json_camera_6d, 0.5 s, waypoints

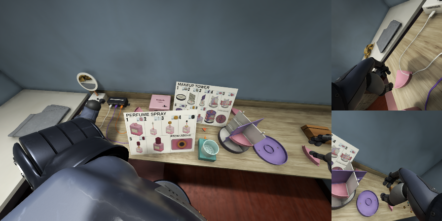R 539 135 399, 20 28 94, 43 -89 17, 22, tips 15 28 125, 23 65 125, 6 65 126, -10 40 66, -21 39 60. L -512 109 714, -13 81 57, 98 19 -5, 24, tips 15 -27 124, 24 -66 125, 6 -66 125, -10 -40 66, -22 -39 59. Base. Head 34 51. Camera 758, 0 -62 -78
{"right": {"position": [0.539, 0.135, 0.399], "rotation": [-0.881, -0.366, 0.300, 0.427, -0.887, 0.173], "gripper": 0.022, "thumb": [0.015, 0.028, 0.125], "index": [0.023, 0.065, 0.125], "middle": [0.006, 0.065, 0.126], "ring": [-0.010, 0.040, 0.066], "little": [-0.021, 0.039, 0.060]}, "left": {"position": [-0.512, 0.109, 0.714], "rotation": [0.146, -0.549, 0.823, 0.980, 0.193, -0.046], "gripper": 0.024, "thumb": [0.015, -0.027, 0.124], "index": [0.024, -0.066, 0.125], "middle": [0.006, -0.066, 0.125], "ring": [-0.010, -0.040, 0.066], "little": [-0.022, -0.039, 0.059]}, "base": [0.000, 0.000, 0.000], "head": [0.585, 0.899]}

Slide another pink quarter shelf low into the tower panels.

{"right": {"position": [0.540, 0.135, 0.399], "rotation": [-0.881, -0.366, 0.300, 0.427, -0.887, 0.173], "gripper": 0.022, "thumb": [0.015, 0.028, 0.125], "index": [0.023, 0.065, 0.125], "middle": [0.006, 0.065, 0.125], "ring": [-0.010, 0.040, 0.066], "little": [-0.021, 0.039, 0.059]}, "left": {"position": [-0.519, 0.171, 0.758], "rotation": [0.066, -0.520, 0.851, 0.997, 0.056, -0.043], "gripper": 0.024, "thumb": [0.015, -0.027, 0.125], "index": [0.024, -0.066, 0.125], "middle": [0.006, -0.066, 0.125], "ring": [-0.010, -0.040, 0.066], "little": [-0.021, -0.040, 0.060]}, "base": [0.000, 0.000, -0.001], "head": [0.585, 0.899]}
